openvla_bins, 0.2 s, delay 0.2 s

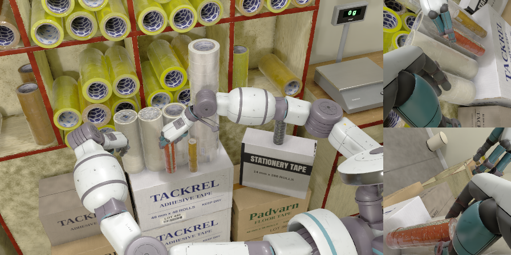R -92 64 1594, -27 45 85, -84 33 -44, 24, tips 22 27 153, 22 88 155, 9 55 83. L -296 110 1472, -24 54 81, -69 49 -53, 55, tips 21 -20 153, 30 -95 155, 6 -95 155. Camera 2122, -4 -77 -64

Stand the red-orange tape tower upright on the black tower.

128 128 128 128 128 128 20 128 128 128 128 128 128 128 129 127 128 128 128 128 128 128 120 128 128 128 128 128 128 128 128 128
